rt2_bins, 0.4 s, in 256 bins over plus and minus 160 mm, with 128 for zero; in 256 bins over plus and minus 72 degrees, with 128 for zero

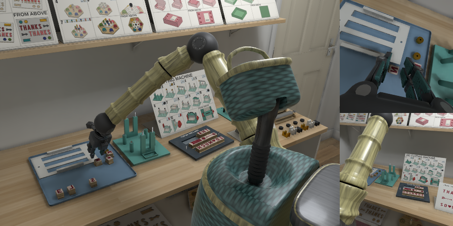R 838 -74 79, 51 -13 -85, -24 -97 0, 35. Camera -225 672 914, 58 -68 -45, -75 -66 3

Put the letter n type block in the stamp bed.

0 127 126 115 128 128 127 176
